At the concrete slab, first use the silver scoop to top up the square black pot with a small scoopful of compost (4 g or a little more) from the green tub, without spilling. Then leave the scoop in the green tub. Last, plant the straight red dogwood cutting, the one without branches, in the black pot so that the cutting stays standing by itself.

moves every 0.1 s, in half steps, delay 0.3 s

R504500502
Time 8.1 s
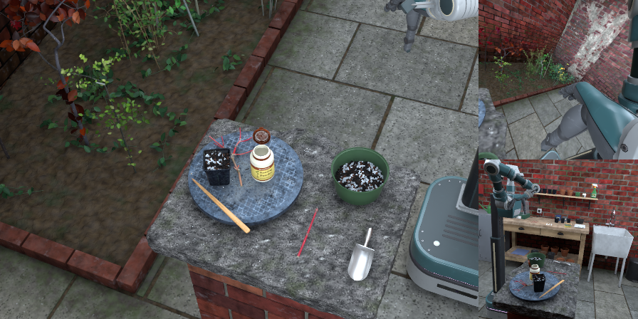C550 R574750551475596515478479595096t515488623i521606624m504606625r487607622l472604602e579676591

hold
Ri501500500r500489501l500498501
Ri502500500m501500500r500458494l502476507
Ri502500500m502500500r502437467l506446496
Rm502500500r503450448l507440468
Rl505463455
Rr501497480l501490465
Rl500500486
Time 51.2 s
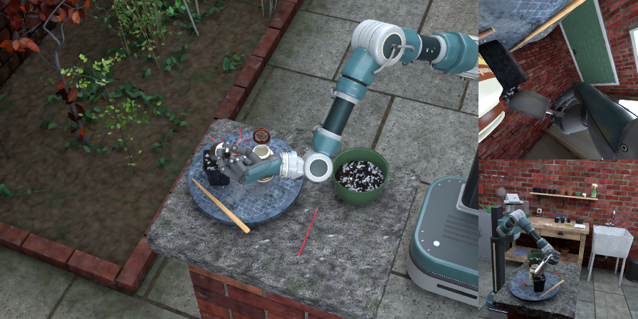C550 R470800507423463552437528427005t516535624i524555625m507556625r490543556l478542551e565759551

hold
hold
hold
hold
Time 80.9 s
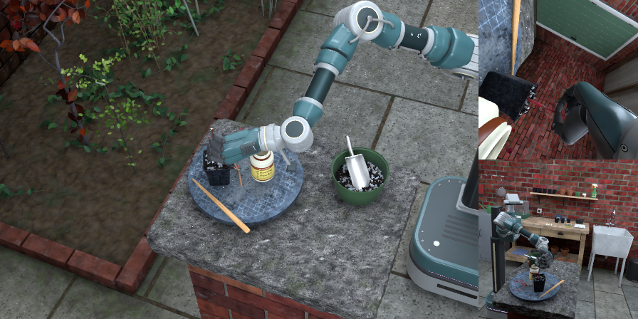C550 R462810521426523563435498424000t518537607i520551608m507544567r490541560l479540554e556765574

hold
hold
hold
hold
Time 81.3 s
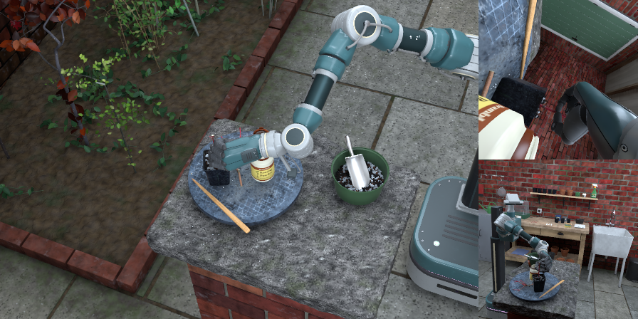C550 R462814521426523563435498424000t517537607i520552608m507544567r490541560l479540554e555767574

hold
hold
hold
hold
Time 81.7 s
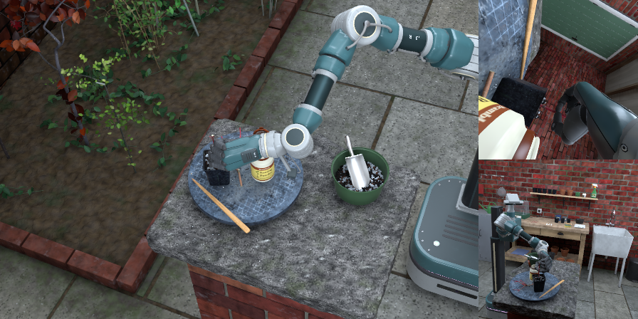C550 R462814521426523563435498424000t517537607i520552608m507544567r490541560l479540554e555767574

hold
hold
hold
hold
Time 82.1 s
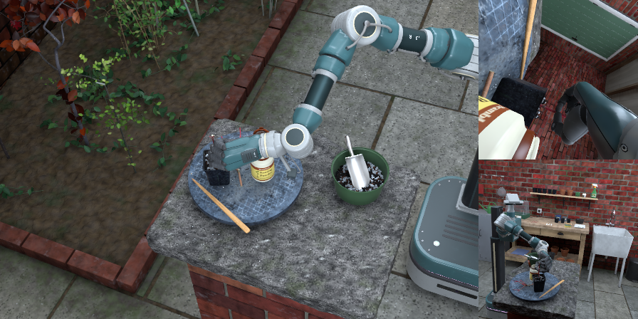C550 R462814521425523563435498424000t517537607i520552608m507544567r490541560l479540554e555767574

hold
hold
hold
hold
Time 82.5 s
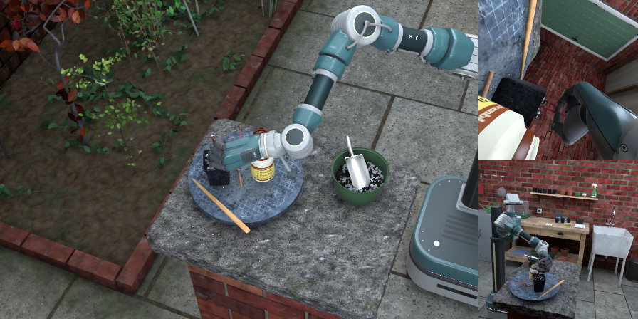C550 R462814521425523563435498424000t517537607i520552608m507544567r490541560l479540554e555767574

hold
hold
hold
hold
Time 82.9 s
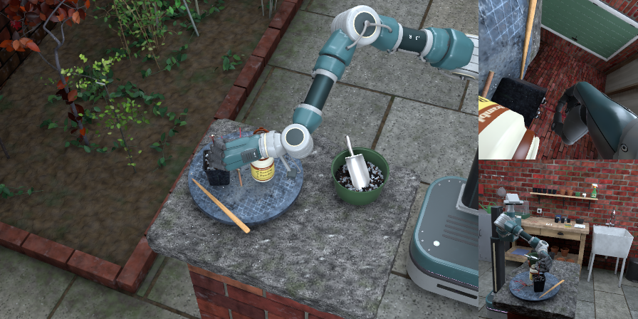C550 R462814521425523563435498424000t517537607i520552608m507544567r490541560l479540554e555767574

hold
hold
hold
hold
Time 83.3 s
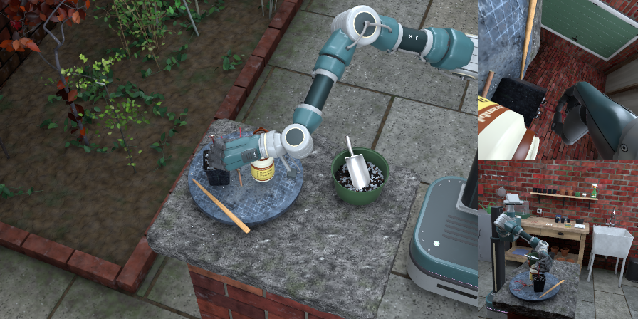C550 R462814521425523563435498424000t517537607i520552608m507544567r490541560l479540554e555767574

hold
hold
hold
Rt501502499m500500501r500500501
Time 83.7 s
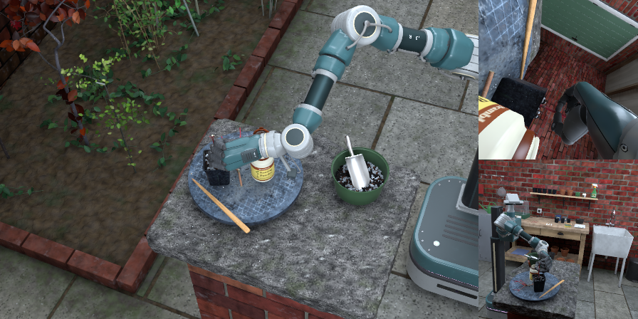C550 R462814521425523563435498424000t517537607i520552608m507544567r490541560l479540554e555767574

Rt500501500i500499499
Rt500499500i500501500m500500499r500500499
Rm500500499r500500499
Rt500498500i500502500
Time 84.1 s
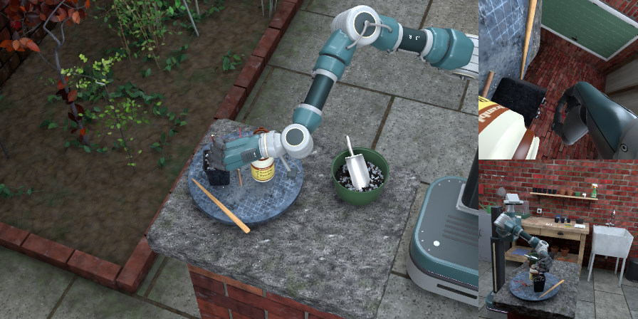C550 R462814521425523563435498424000t518536607i520552608m507544568r490541560l479540554e555767574

Rt500494500i499508500m500500503r500500502l500500502
Rt499490500i498513500m500500505r500500503l500499502
Rt499489500i498515499m499500505r500500503l500498503
Rt499492501m499500504l500499503
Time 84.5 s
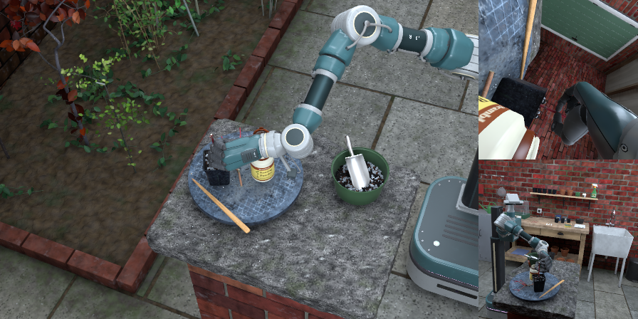C550 R462814521425523563435498424000t517535607i520553608m507544567r490541560l479540554e555767574

Rt500497500r500500502
Rr500500502
R510496495m500500501l500500501
R519492488r500499501
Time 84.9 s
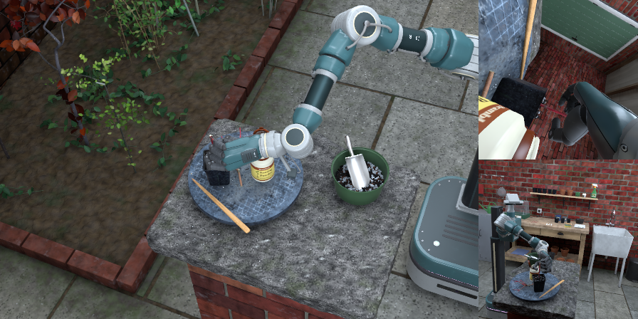C550 R462814521425523563435498424018t516523607i517569607m506543573r490541563l478539558e555767574

R532484477r500499501
R543476470
R549458465
R549440465
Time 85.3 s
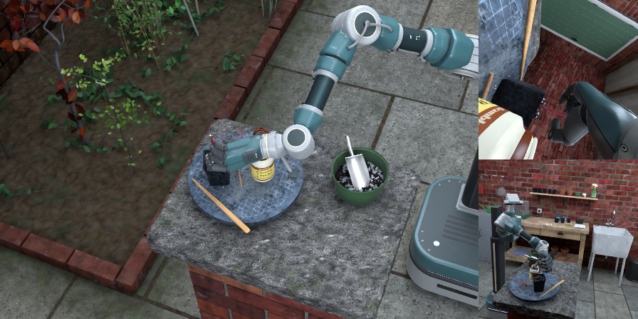C550 R464813519425523562436498424018t517523607i517570607m506543574r490541565l478539559e556765572

R547424465e519472492
R545418467
R540424474498500500500
R532434479
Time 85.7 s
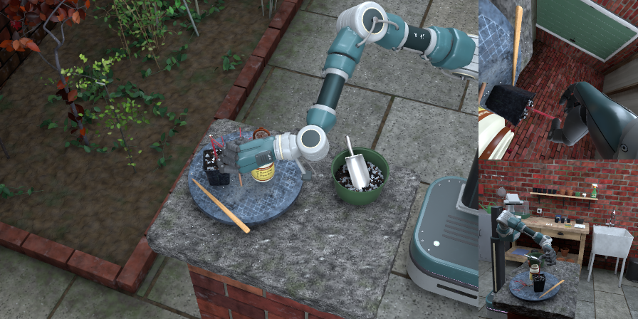C550 R474802510425523562436498423018t517523607i517570607m506543574r490540566l478539559e560759570

R525452485500500500500
R517466488
R512482495
hold
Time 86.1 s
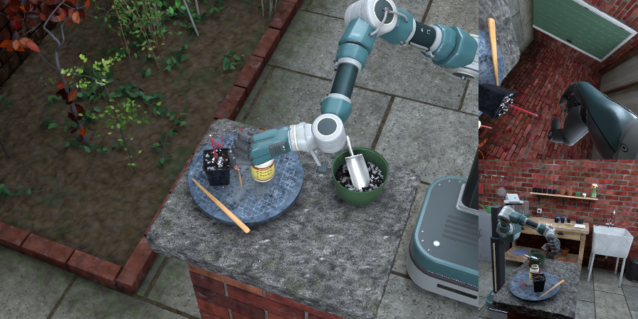C550 R480789506425524562436497424018t517523607i517570607m506543574r490540566l478539559e564753568

hold
hold
hold
hold
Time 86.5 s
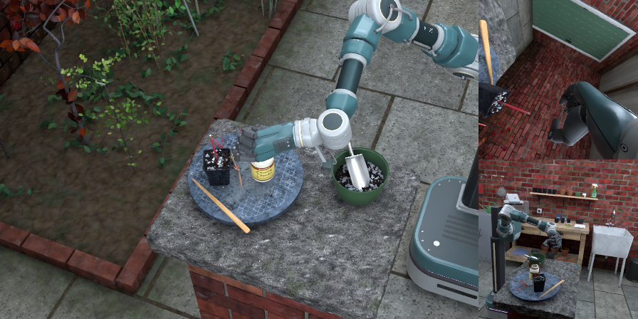C550 R481786505425524562436498424018t517523607i517570607m506543574r490540566l478539559e565752568

hold
hold
hold
hold
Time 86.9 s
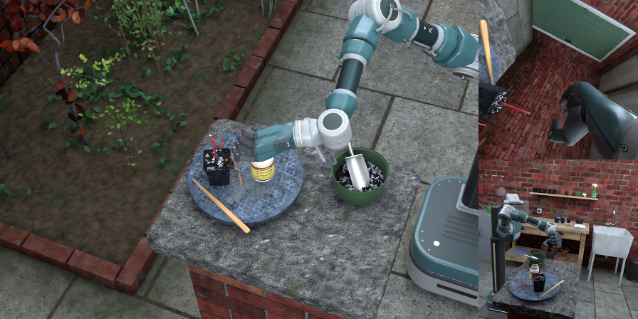C550 R481786505425523562436498424018t517523607i517570607m506543574r490540566l478539559e565752568

hold
hold
hold
hold
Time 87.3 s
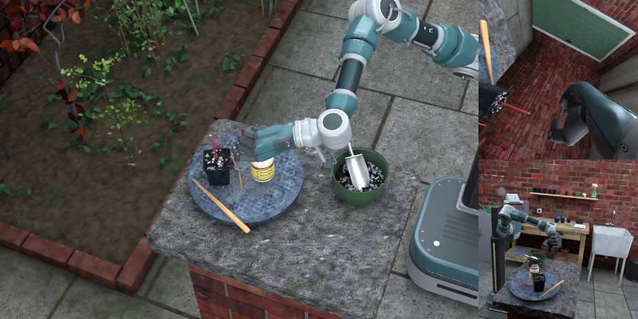C550 R481786505425524562436498424018t517523607i517570607m506543574r490540566l478539559e565752568

hold
hold
hold
hold
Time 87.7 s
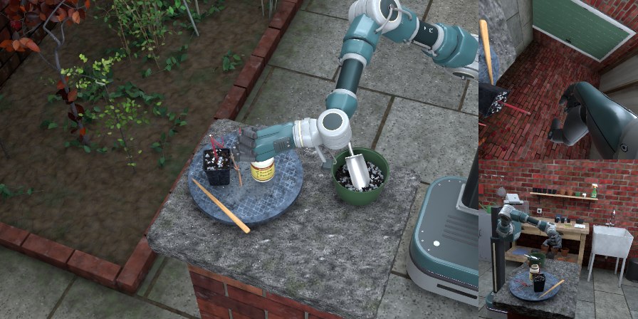C550 R481786505425524562436498424018t517523607i517570607m506543574r490540566l478539559e565752568

hold
hold
hold
hold
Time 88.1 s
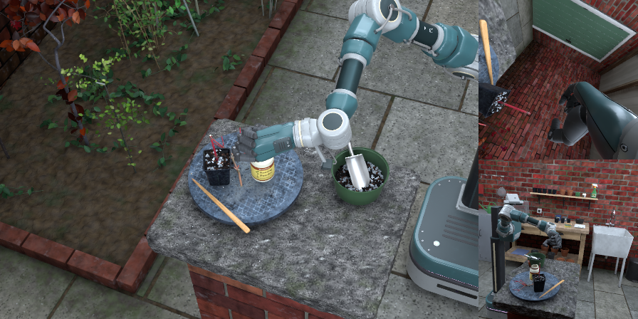C550 R481786505425524562436498424018t517523607i517570607m506543574r490540566l478539559e565752568

hold
hold
hold
hold
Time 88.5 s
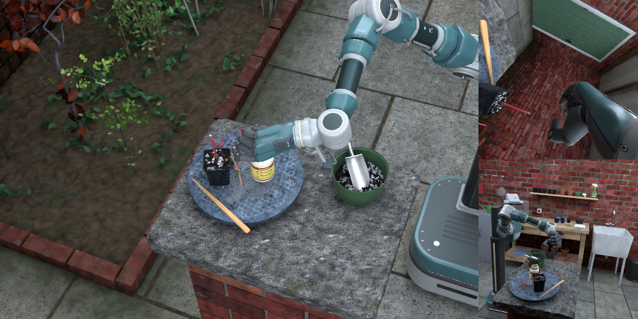C550 R481786505425524562436498424018t517523607i517570607m506543574r490540566l478539559e565752568

hold
hold
hold
hold
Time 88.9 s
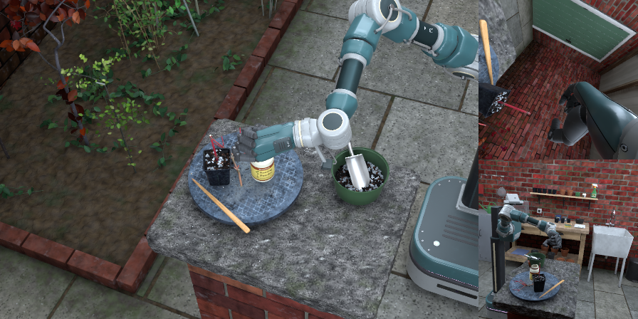C550 R481786505425524562436498424018t517523607i517570607m506543574r490540566l478539559e565752568

hold
hold
hold
hold
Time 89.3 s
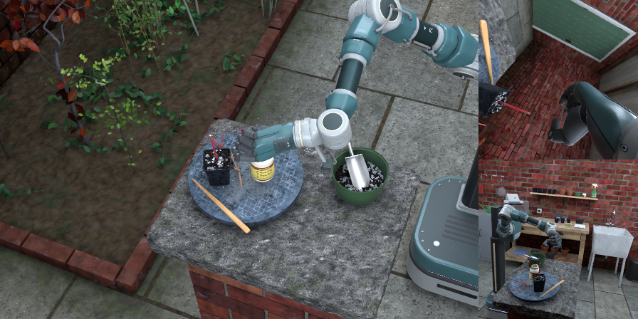C550 R481786505425524562436498424018t517523607i517570607m506543574r490540566l478539559e565752568

hold
hold
hold
hold
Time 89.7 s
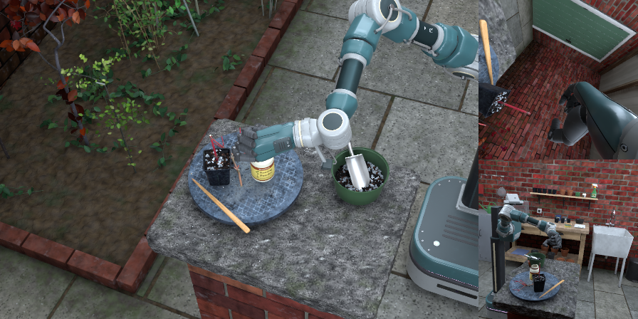C550 R481786505425524562436498424018t517523607i517570607m506543574r490540566l478539559e565752568

hold
hold
hold
hold
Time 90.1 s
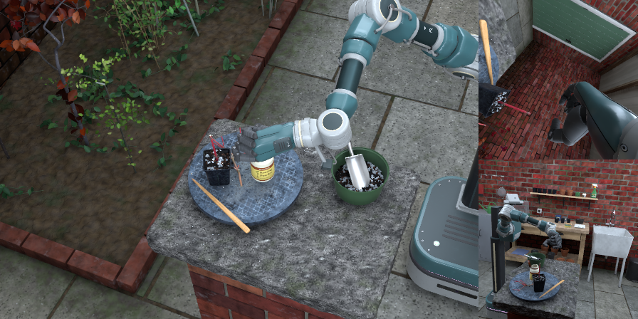C550 R481786505425524562436498424018t517523607i517570607m506543574r490540566l478539559e565752568

hold
hold
hold
hold
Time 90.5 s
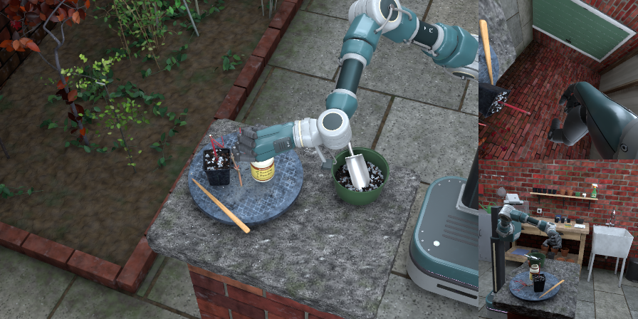C550 R481786505425524562436498424018t517523607i517570607m506543574r490540566l478539559e565752568

hold
hold
hold
hold
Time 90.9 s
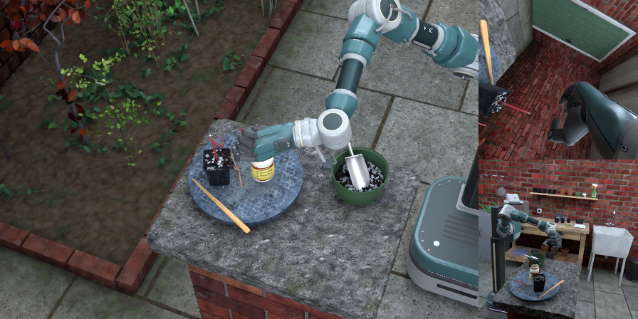C550 R481786505425524562436498424018t517523607i517570607m506543574r490540566l478539559e565752568

hold
hold
hold
hold
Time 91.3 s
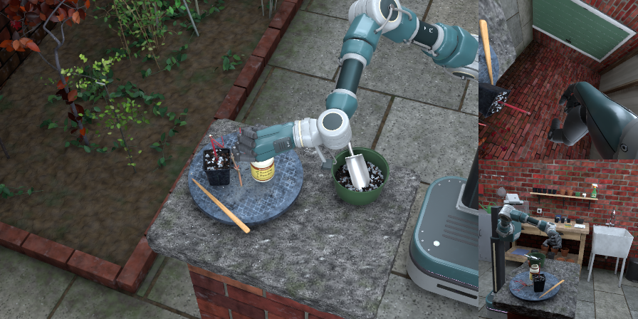C550 R481786505425524562436498424018t517523607i517570607m506543574r490540566l478539559e565752568

hold
hold
hold
hold
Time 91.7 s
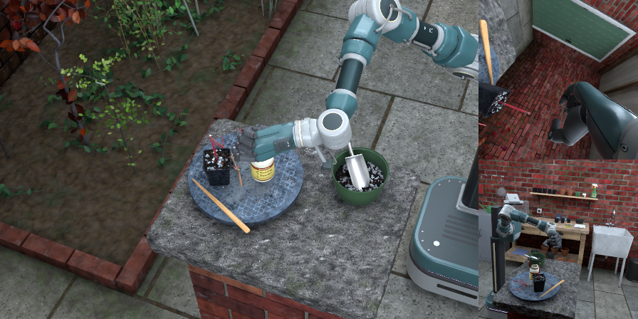C550 R481786505425524562436498424018t517523607i517570607m506543574r490540566l478539559e565752568

hold
hold
hold
hold
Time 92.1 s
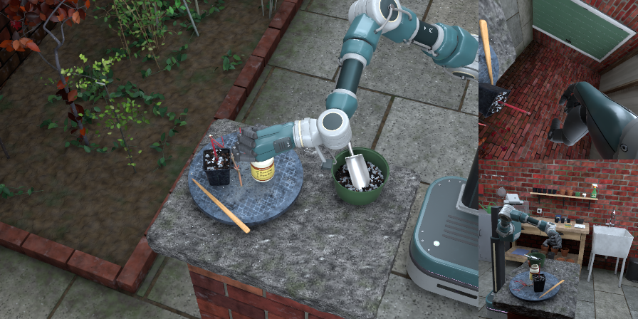C550 R481786505425524562436498424018t517523607i517570607m506543574r490540566l478539559e565752568

hold
hold
hold
hold
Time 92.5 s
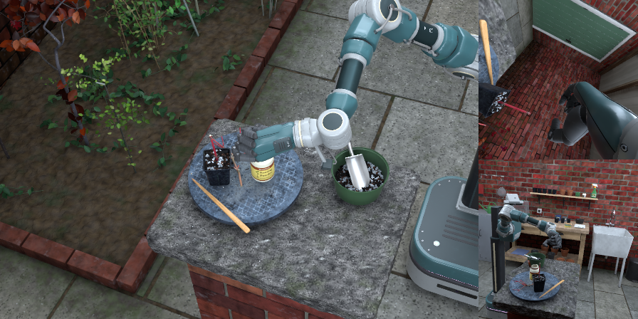C550 R481786505425524562436498424018t517523607i517570607m506543574r490540566l478539559e565752568

hold
hold
hold
hold
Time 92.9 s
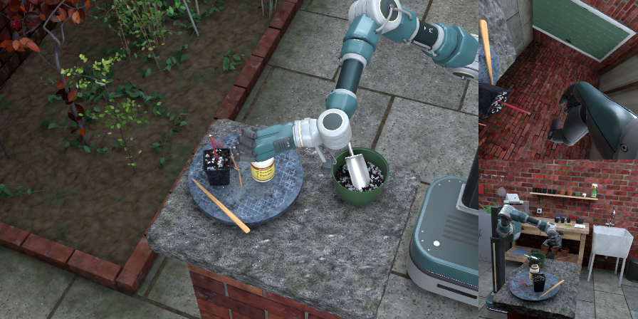C550 R481786505425524562436498424018t517523607i517570607m506543574r490540566l478539559e565752568

hold
hold
hold
hold
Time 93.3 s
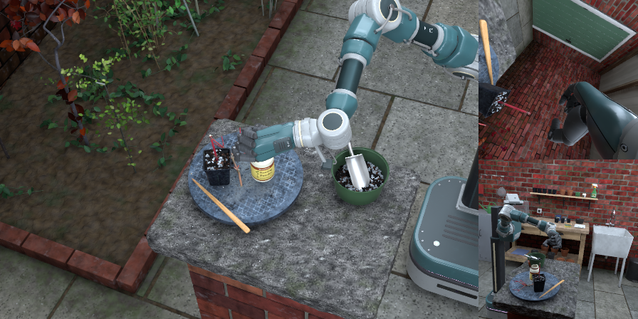C550 R481786505425524562436498424018t517523607i517570607m506543574r490540566l478539559e565752568

hold
hold
hold
hold
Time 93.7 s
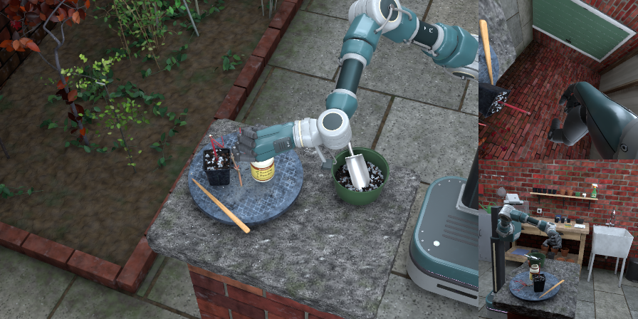C550 R481786505425524562436498424018t517523607i517570607m506543574r490540566l478539559e565752568

hold
hold
hold
hold
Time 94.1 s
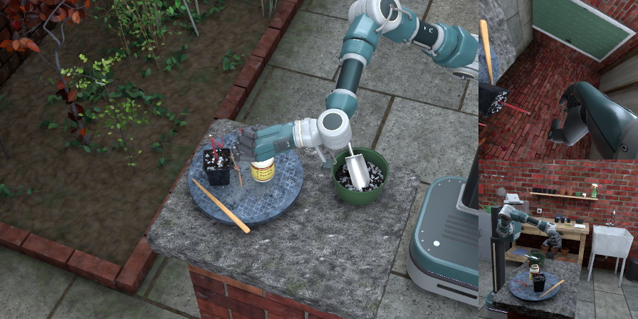C550 R481786505425524562436498424018t517523607i517570607m506543574r490540566l478539559e565752568

hold
hold
hold
hold
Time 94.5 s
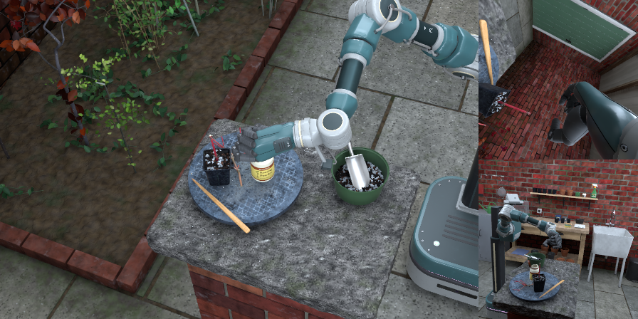C550 R481786505425524562436498424018t517523607i517570607m506543574r490540566l478539559e565752568

hold
hold
hold
hold
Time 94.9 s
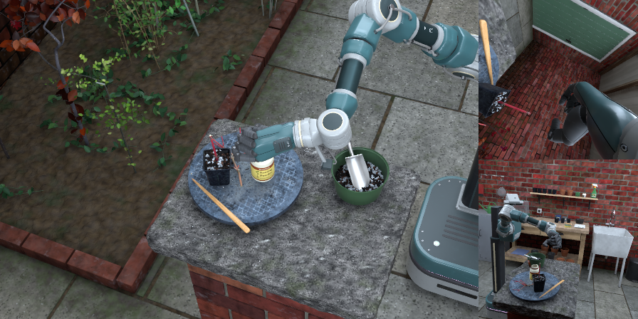C550 R481786505425524562436498424018t517523607i517570607m506543574r490540566l478539559e565752568

hold
hold
hold
hold
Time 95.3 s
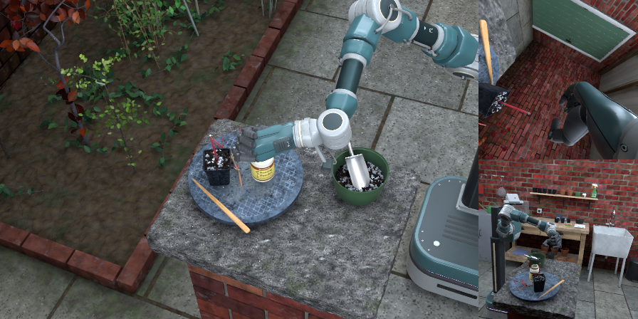C550 R481786505425524562436498424018t517523607i517570607m506543574r490540566l478539559e565752568

hold
hold
hold
hold
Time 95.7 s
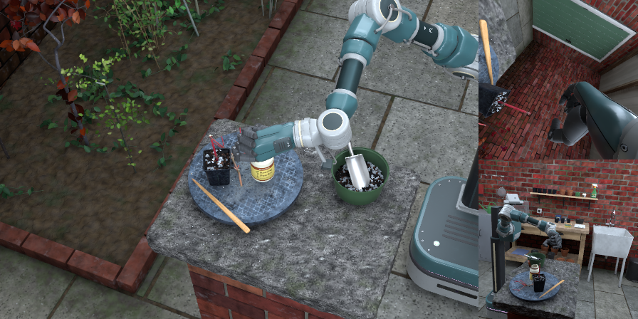C550 R481786505425524562436498424018t517523607i517570607m506543574r490540566l478539559e565752568

hold
hold
hold
hold
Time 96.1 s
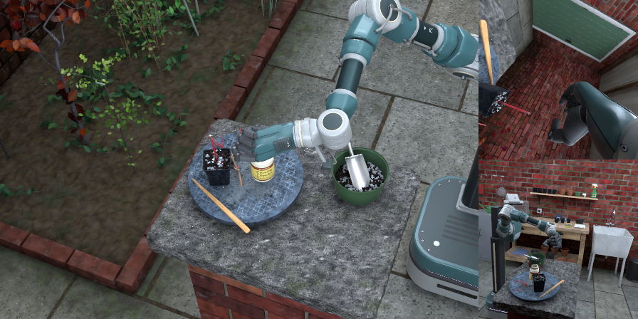C550 R481786505425524562436498424018t517523607i517570607m506543574r490540566l478539559e565752568

hold
hold
hold
hold
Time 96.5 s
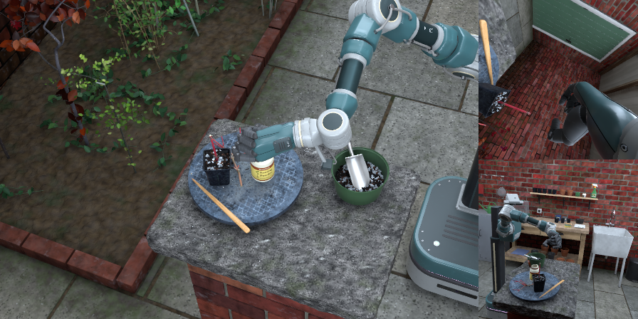C550 R481786505425524562436498424018t517523607i517570607m506543574r490540566l478539559e565752568

hold
hold
hold
hold
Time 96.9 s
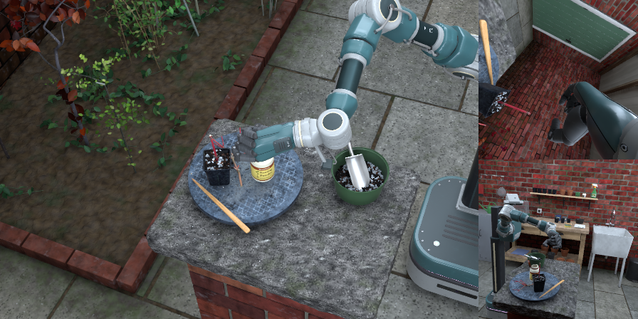C550 R481786505425524562436498424018t517523607i517570607m506543574r490540566l478539559e565752568

hold
hold
hold
hold
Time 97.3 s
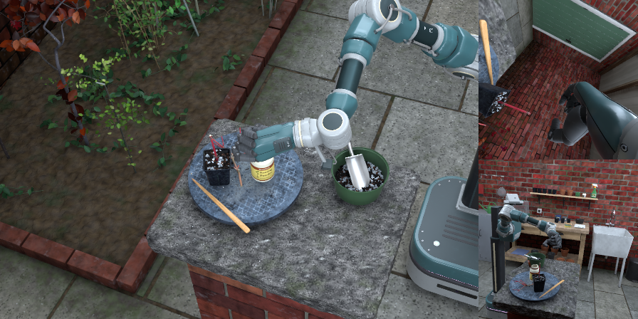C550 R481786505425524562436498424018t517523607i517570607m506543574r490540566l478539559e565752568

hold
hold
hold
hold
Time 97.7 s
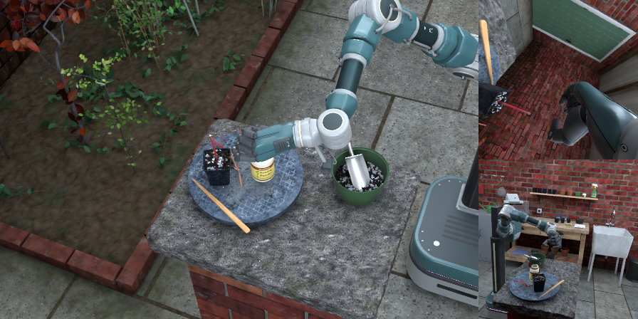C550 R481786505425524562436498424018t517523607i517570607m506543574r490540566l478539559e565752568

hold
hold
hold
hold
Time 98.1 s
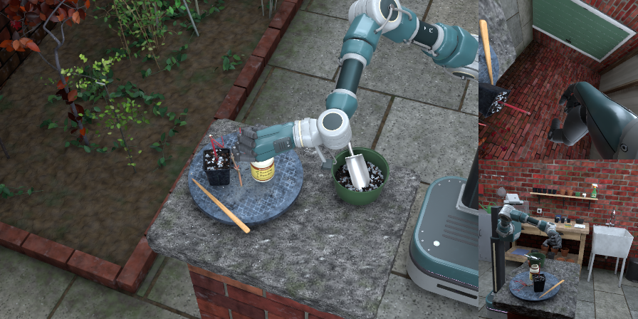C550 R481786505425524562436498424018t517523607i517570607m506543574r490540566l478539559e565752568

hold
hold
hold
hold
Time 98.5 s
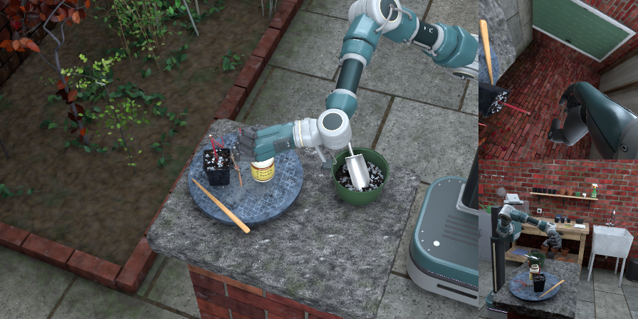C550 R481786505425524562436498424018t517523607i517570607m506543574r490540566l478539559e565752568

hold
hold
hold
hold
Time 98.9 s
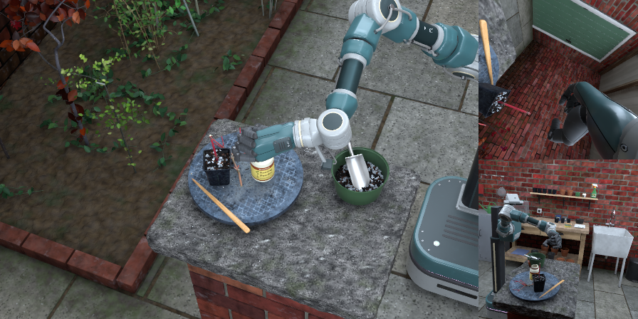C550 R481786505425524562436498424018t517523607i517570607m506543574r490540566l478539559e565752568

hold
hold
hold
hold
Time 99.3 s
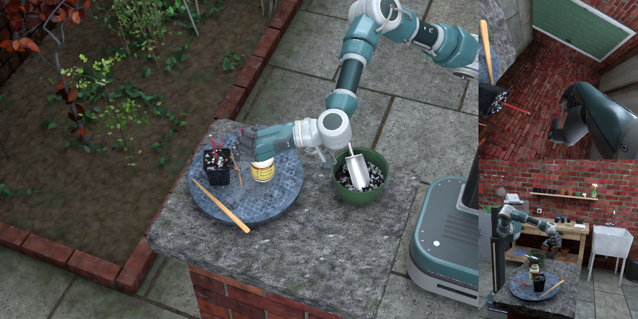C550 R481786505425524562436498424018t517523607i517570607m506543574r490540566l478539559e565752568

hold
hold
hold
hold
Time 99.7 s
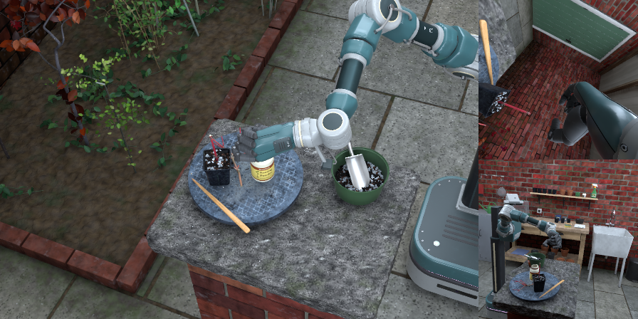C550 R481786505425524562436498424018t517523607i517570607m506543574r490540566l478539559e565752568

hold
hold
hold
hold
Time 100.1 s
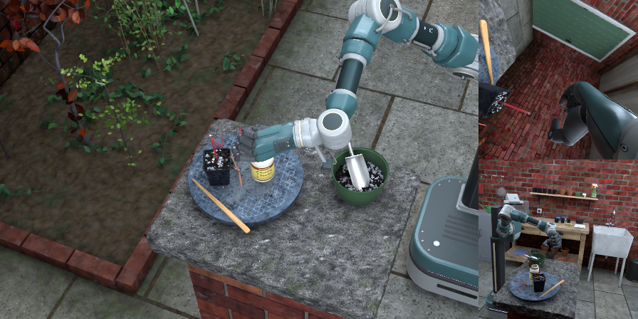C550 R481786505425524562436498424018t517523607i517570607m506543574r490540566l478539559e565752568

hold
hold
hold
hold
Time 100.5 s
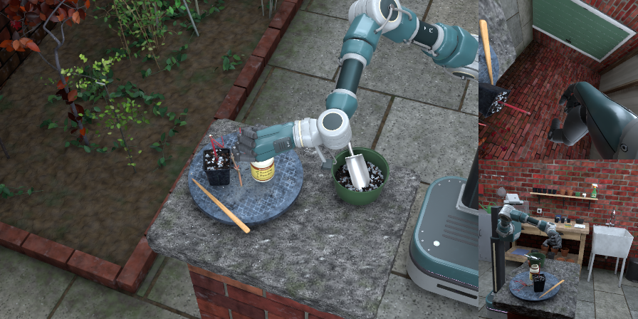C550 R481786505425524562436498424018t517523607i517570607m506543574r490540566l478539559e565752568

done
